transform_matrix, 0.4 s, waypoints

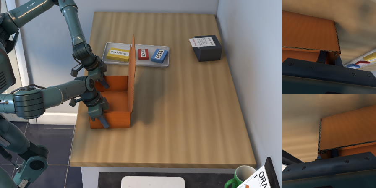R 525 -101 27, 37 1 -93, -5 100 -1, 9. L 512 130 42, 43 14 -89, -5 99 13, 15. Base. Camera 627 -1321 1187, 2 77 -64, 100 0 3
right matrix: -0.928 -0.052 0.368 0.525 -0.053 0.999 0.010 -0.101 -0.368 -0.010 -0.930 0.027; gripper: 0.009
left matrix: -0.902 -0.050 0.430 0.512 0.009 0.991 0.135 0.130 -0.433 0.126 -0.893 0.042; gripper: 0.015
base: 0.000 0.000 0.000

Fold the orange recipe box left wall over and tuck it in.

right matrix: -0.927 -0.062 0.371 0.525 -0.066 0.998 0.002 -0.100 -0.370 -0.022 -0.929 0.027; gripper: 0.000
left matrix: -0.903 -0.061 0.425 0.512 0.015 0.985 0.173 0.131 -0.429 0.162 -0.888 0.016; gripper: 0.009
